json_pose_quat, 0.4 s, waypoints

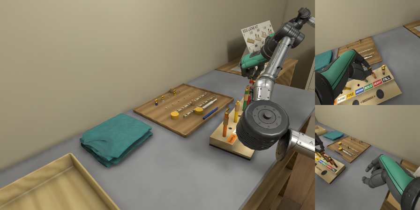R 613 -345 191, -20 54 -82, 94 35 0, 8, tips 15 30 124, 15 64 125, 6 43 74, -10 40 66, -22 39 59. L 571 -46 174, 5 -33 -94, -99 -13 -1, 0, tips 16 -38 124, 16 -56 126, 6 -44 67, -10 -42 60, -21 -40 54. Base. Camera 256 735 489, 66 -57 -48, -68 -73 -7
{"right": {"position": [0.613, -0.345, 0.191], "rotation": [0.248, -0.544, -0.783, -0.172], "gripper": 0.008, "thumb": [0.015, 0.030, 0.124], "index": [0.015, 0.064, 0.125], "middle": [0.006, 0.043, 0.074], "ring": [-0.010, 0.040, 0.066], "little": [-0.022, 0.039, 0.059]}, "left": {"position": [0.571, -0.046, 0.174], "rotation": [0.111, 0.741, -0.649, 0.132], "gripper": 0.000, "thumb": [0.016, -0.038, 0.124], "index": [0.016, -0.056, 0.126], "middle": [0.006, -0.044, 0.067], "ring": [-0.010, -0.042, 0.060], "little": [-0.021, -0.040, 0.054]}, "base": [0.000, 0.000, 0.000]}

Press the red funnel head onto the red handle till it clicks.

{"right": {"position": [0.613, -0.346, 0.191], "rotation": [0.247, -0.546, -0.782, -0.173], "index": [0.015, 0.063, 0.126], "ring": [-0.010, 0.039, 0.065], "little": [-0.021, 0.039, 0.059]}, "left": {"position": [0.571, -0.049, 0.166], "rotation": [0.113, 0.739, -0.652, 0.128], "thumb": [0.016, -0.043, 0.123], "index": [0.017, -0.049, 0.123], "ring": [-0.010, -0.042, 0.059], "little": [-0.021, -0.041, 0.054]}}
